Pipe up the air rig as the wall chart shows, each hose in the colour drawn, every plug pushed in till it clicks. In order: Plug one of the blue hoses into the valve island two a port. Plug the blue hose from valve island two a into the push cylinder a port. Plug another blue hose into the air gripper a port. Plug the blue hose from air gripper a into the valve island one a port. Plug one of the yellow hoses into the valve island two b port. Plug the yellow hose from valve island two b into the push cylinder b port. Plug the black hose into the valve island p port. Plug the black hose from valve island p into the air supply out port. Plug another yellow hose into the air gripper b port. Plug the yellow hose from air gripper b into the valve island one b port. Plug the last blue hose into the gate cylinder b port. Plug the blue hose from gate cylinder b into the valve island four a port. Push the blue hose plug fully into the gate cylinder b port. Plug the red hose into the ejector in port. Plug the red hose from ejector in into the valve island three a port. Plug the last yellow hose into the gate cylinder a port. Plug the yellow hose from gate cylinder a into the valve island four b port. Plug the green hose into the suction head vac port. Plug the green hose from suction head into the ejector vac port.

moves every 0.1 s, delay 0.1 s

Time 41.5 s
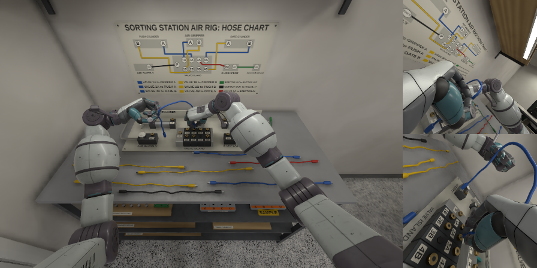C545 R491645408486590541401484500001t522547652i534567654m508570654e583632300 L456610380593521468464521409000t524453634i528435636m509444578e420651274 E500545

hold
hold
hold
R503507501500500505500
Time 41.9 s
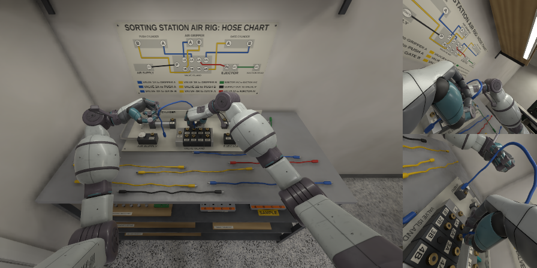C545 R491645408486590541401484500001t521547652i534567654m508570654e583632300 L456610380593521468464521409000t524453634i528435636m509444578e420651273 E500545

R505507500501500509500
R504508500501500507500
R502510501500499503500
R500512501
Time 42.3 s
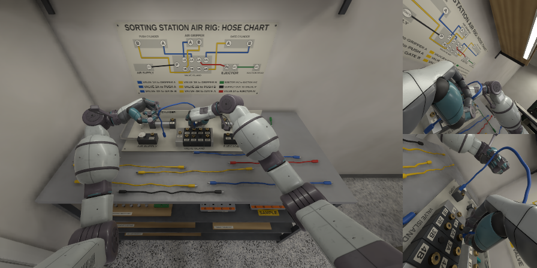C545 R492645408478588542403476500001t521547652i534567654m508570654e584635297 L455610380593521468464521409000t524453634i528435636m509444578e420651274 E500545

R500513501
R500515501
R500516501
hold
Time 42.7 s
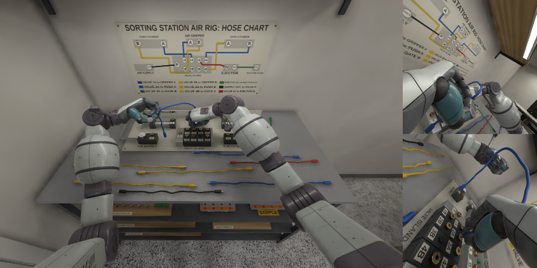C545 R492646409477588542403475499001t521548652i534567654m508571653e584635297 L456610381593521468464521409000t524453634i528435636m509444578e420651274 E500545

hold
hold
hold
hold
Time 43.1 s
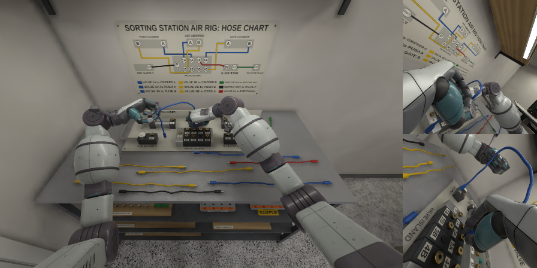C545 R492647408477588542403475499000t520550651i534565653m508572655e584635297 L456610380592521468464521409000t524453634i528435636m509444578e420651274 E500545

hold
R500504502
hold
hold
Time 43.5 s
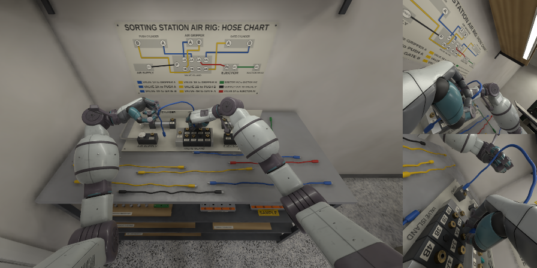C545 R492649408477588541403475499000t520551651i534565653m508572655e583635296 L456609380592521468464521409000t524453634i528435636m509444578e420651274 E500545

hold
hold
R502504502499500505500
R504505503498500511500t504518493i497491497m500487494
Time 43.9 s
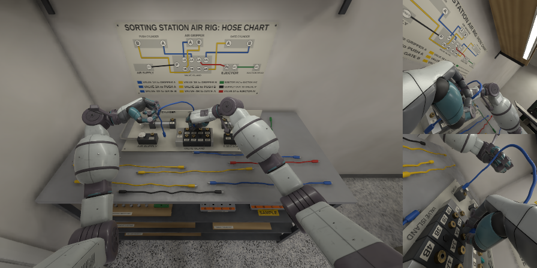C545 R492649408477588541403475499000t520551651i534565653m508572655e583635296 L456610380593521468464521409000t524453634i528435636m509444578e420651274 E500545

R506505502497500514500
R505505502497500513500
R503506502498500508500
R501506502
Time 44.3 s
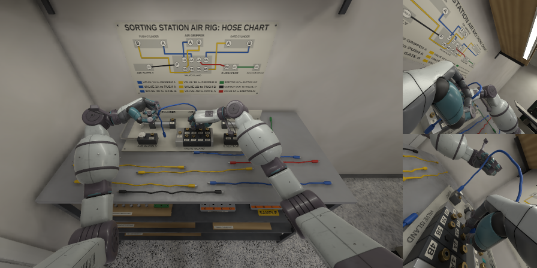C545 R493649408463585538408460500000t520551651i534565654m508572655e583639293 L456610380593521468464521409000t524453634i528435636m509444578e420651273 E500545

R500506502
R500507502
R500508502
hold
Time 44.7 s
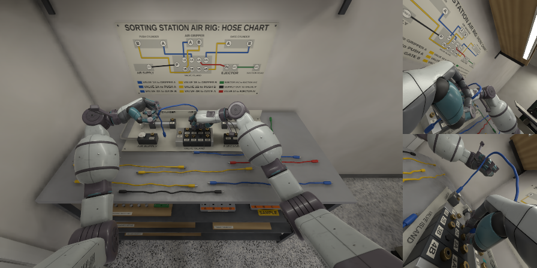C545 R493649408460584538410457500000t520551651i534565654m508572655e583639292 L456610380593521468464521409000t524453634i528435636m509444578e420651274 E500545

R499508502
hold
hold
hold
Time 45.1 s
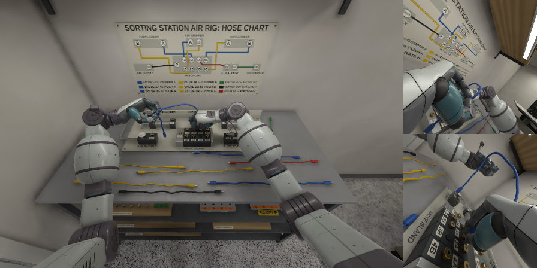C545 R493649408460584538410457500000t520551651i534565654m508572655e582639292 L456610380592521468464521409000t524453634i528435636m509444578e420651274 E500545

R501509501500500503500t504520492i497490496m500485494
R502509501500500506500
R502511501500500505500m500485493
R501512501t505521492
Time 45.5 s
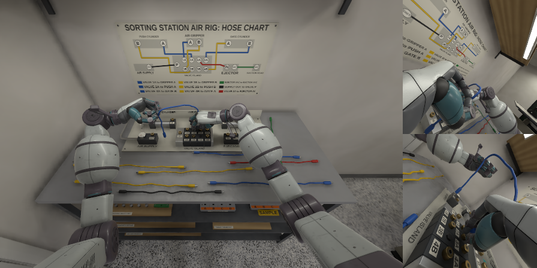C545 R494649408456581538412453500000t520552651i533565654m508572655e582641290 L456610380593521468464521409000t524453634i528435636m509444578e420651274 E500545

R500513501
R499514501
R499515501
R499517502
